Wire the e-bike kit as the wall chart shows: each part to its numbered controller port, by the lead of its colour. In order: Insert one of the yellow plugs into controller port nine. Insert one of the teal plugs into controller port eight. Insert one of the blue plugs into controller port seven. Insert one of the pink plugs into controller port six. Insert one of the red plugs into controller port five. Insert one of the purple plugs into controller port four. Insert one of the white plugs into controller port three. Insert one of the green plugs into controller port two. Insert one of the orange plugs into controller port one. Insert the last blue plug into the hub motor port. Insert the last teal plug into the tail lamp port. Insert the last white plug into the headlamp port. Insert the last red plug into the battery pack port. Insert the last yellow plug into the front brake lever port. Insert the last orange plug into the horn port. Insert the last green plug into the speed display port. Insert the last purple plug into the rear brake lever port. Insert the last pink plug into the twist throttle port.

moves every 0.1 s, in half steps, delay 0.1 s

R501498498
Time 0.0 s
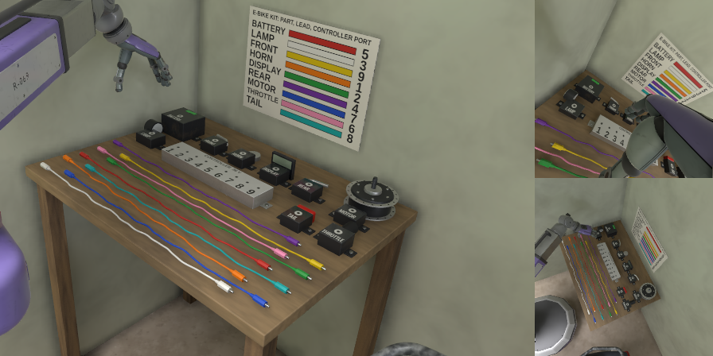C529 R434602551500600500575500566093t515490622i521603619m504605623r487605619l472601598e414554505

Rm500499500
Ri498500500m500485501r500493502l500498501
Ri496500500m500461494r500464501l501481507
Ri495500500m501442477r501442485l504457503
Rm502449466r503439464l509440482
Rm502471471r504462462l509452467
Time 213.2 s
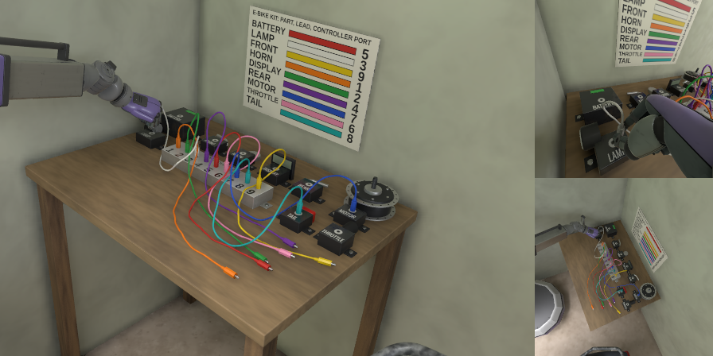C529 R432644590498586551600497508000t518541622i515564622m507533570r492529564l483531556e398596535

R497508510
R499508502
R501506498500500500500
R499506497
R499506497
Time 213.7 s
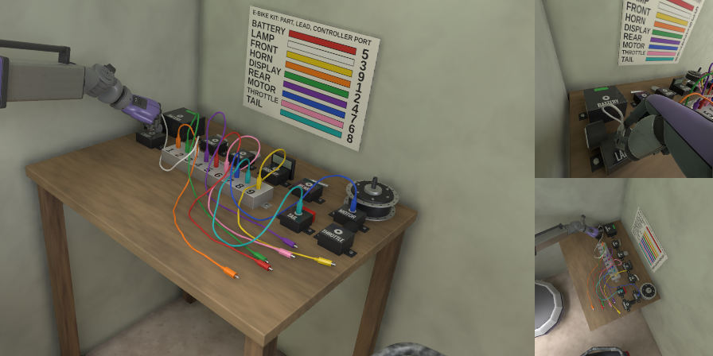C529 R431646592499586551600497508000t516541622i515564622m507533570r492529564l483531556e397599538

R499506497
R501504498
R501506498
Rt500514494i502485496
Rt500516493i503482495
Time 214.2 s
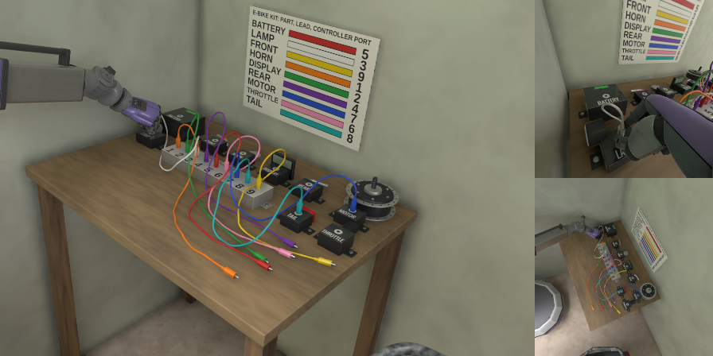C529 R431648592499586552600497508000t516541621i515564622m507533570r492529564l483531556e397600538

Rt501519492i504479494
Rt501522489i504476492
Rt501524488i504473491
Rt502525487i504472490
Rt502525487
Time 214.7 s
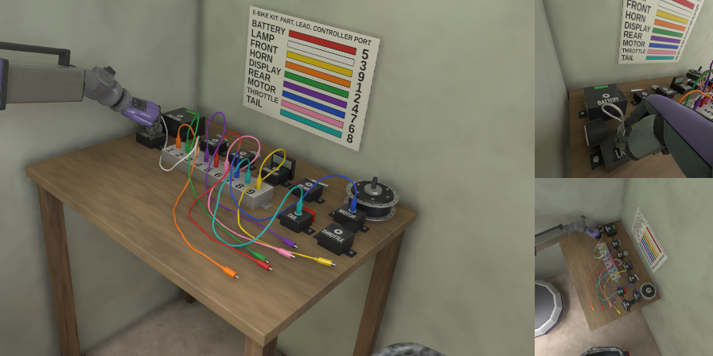C529 R431648592499586552600497508000t516542621i516563622m507533570r492529564l483531556e397600538

R501504498
R501508498497500501500
R501512498
R500512500499500502500
R500512500
R500512500
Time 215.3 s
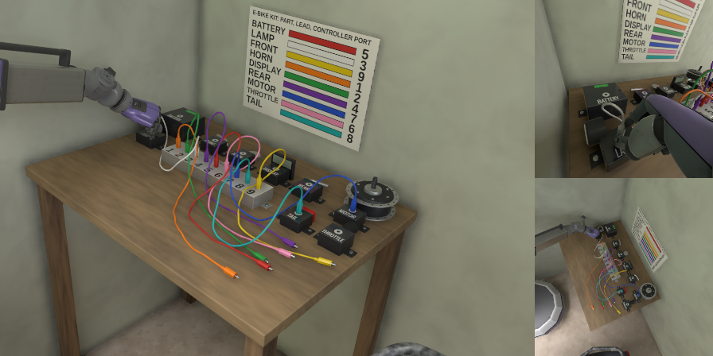C529 R431649592498586551600497508000t516542621i516563622m507533570r492529564l483531556e397601538

R501514498
hold
R500512500t500524487
hold
hold
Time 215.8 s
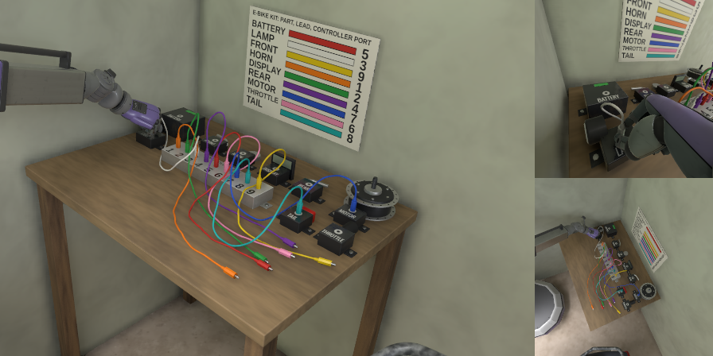C529 R431650592498586551600497508000t516542621i516563622m507533570r492529564l483531556e397602538

R504498499t500514494i503484496
R509496499t500501500i500498500r500500499l500500501
Rt501500500i500501500r500500501l500500501
R506498500t500501499r499500500l501500500
R504498499t500501499i499502500r500500499l501500500
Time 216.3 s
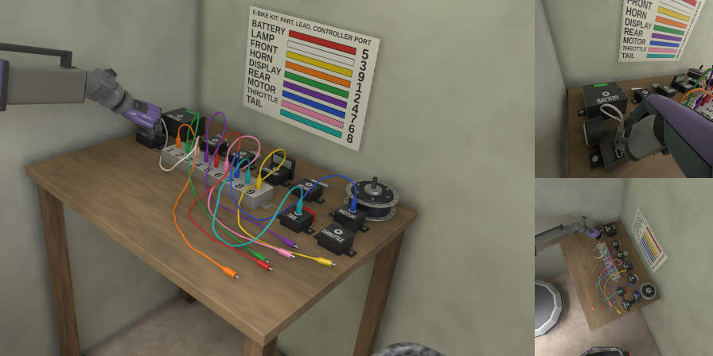C529 R431649592498586551600498508000t516539622i516563622m507532570r492529564l483531556e397601538

Rt500501499r500500499
Rt500498499i499505500
Rt500492499m500501508r500500503l500499505
Rt499491499i500503500m500501506r499501509l500500509
Ri501500500m500502511
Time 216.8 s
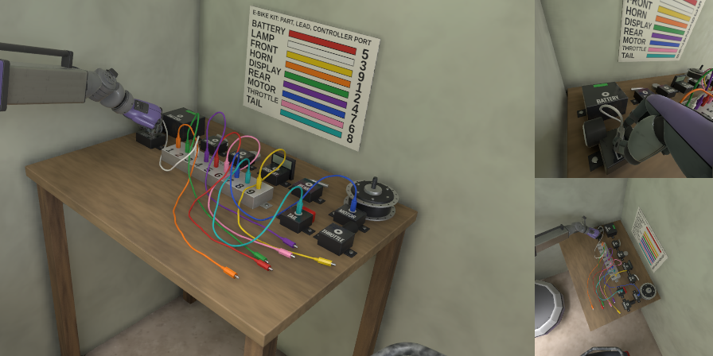C529 R432649592498586551600498508001t516534622i515568623m507533571r492529565l483530557e398601538

Rt499497501i500498500m500502506l500502508
Rt500500501m500503505r500501503
Rm500501503r500501503l500501505
Rm499501505r500501503
Rr500501502
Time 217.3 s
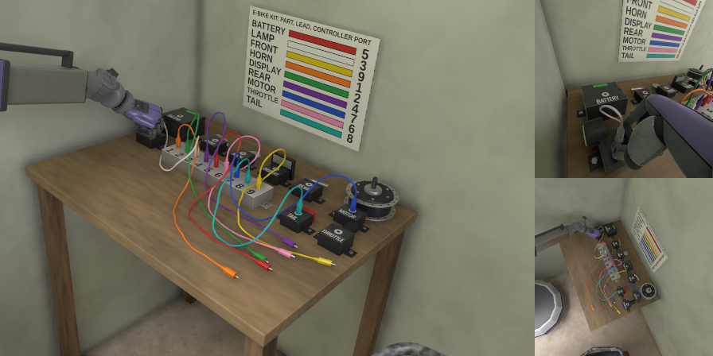C529 R432649592498586551600498508008t515528622i515567623m507536582r492530575l482531567e398601538

Rt500502500i500498500m500501503l500501502
R500492487t500505498i501495499m500500501l500501501
R502484475t500501500i500499500m500500501l500501501
R503466465
R501452463l500500501
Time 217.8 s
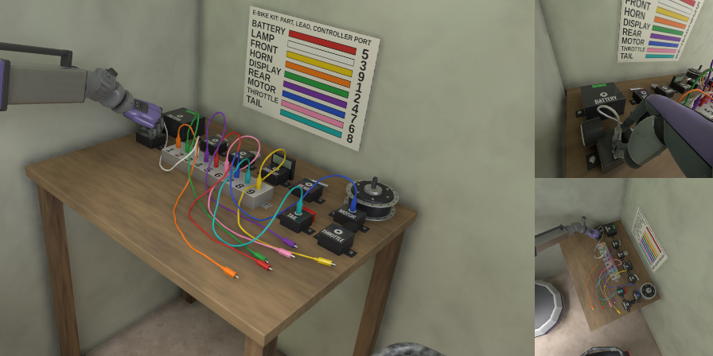C529 R432648590498586551600498508003t515532621i516563622m506536586r492532578l482532570e398600536

R500462475
R499480489
R501494498
R501498498
hold
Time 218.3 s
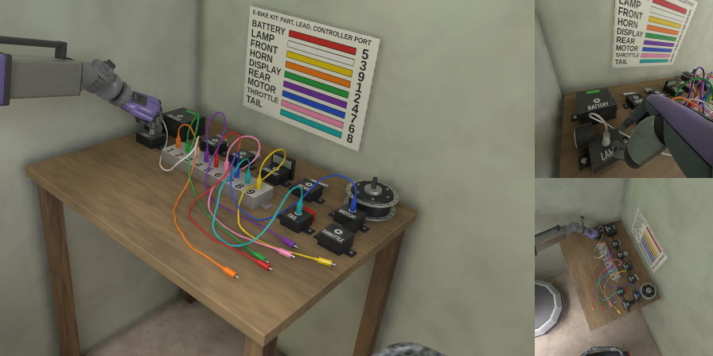C529 R432642585498586551600498508006t515530622i515565623m506536587r492532578l482532570e398594531

R503474490t500504500i500497500
R511422478498500499500t500506500i501495499
R525386455489496494500
R541382431475488488500t500504500i501497500
R556404411462484481500i500501500
